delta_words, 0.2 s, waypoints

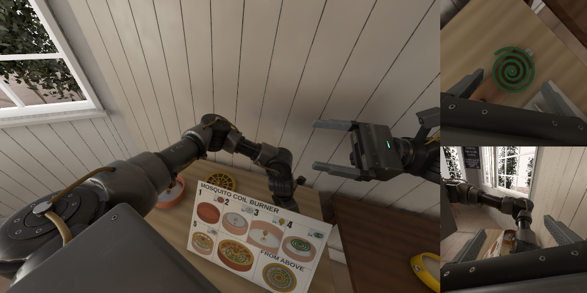R 224 206 261, -93 7 35, 32 -30 90, 110. L 286 602 322, 38 92 8, 19 0 -98, 110. Camera 694, 0 64 77, 100 0 0

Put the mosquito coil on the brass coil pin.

R left 1 away 1 L right 1 down 6 near 1 cw 1
